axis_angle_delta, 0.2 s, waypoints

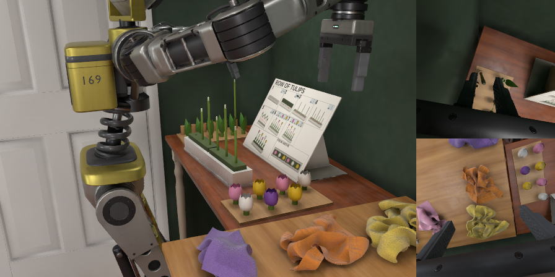R 418 -400 393, -8 0 -100, 0 100 0, 110. L 556 580 256, 34 3 -94, 11 -99 0, 28. Base. Camera -81 -1122 546, 27 91 -31, 96 -29 -4

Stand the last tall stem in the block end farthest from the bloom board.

right position: 0.0 0.0 0.0
left position: 0.1 0.0 -1.2; rotation: -0.50 -0.49 0.72 0.1
base: 0.0 0.0 0.0
